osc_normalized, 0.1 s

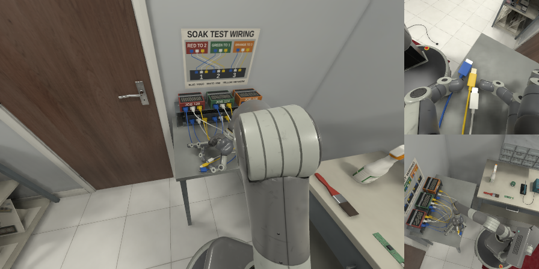R 416 290 9, -47 44 -76, 58 81 11, 29, tips 0 -27 157, 30 124 157, 0 25 160, -30 125 156. Base. Head 17 41. Camera 36 206 559, 71 20 -67, 28 -96 1

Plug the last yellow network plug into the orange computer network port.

[0.000, 0.000, 0.000, 0.000, 0.000, 0.000, 0.72, 0.000, 0.016, -0.003, 0.000, 0.000, 0.000, 0.000, -0.016, 0.000, 0.000, -0.018, 0.018, 0.000, 0.000, 0.000, 0.000, 0.000]
